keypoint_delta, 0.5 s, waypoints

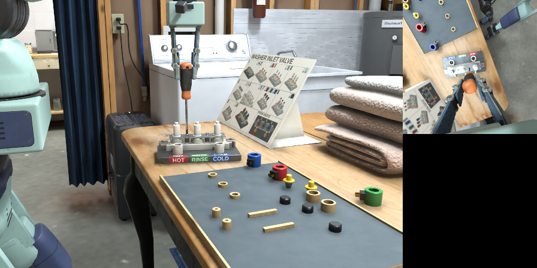R -44 110 1113, 0 100 1, -98 0 -19, 32. Camera 1112, 0 25 97, 100 0 0

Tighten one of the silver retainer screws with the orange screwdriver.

R503504502464500474537500521
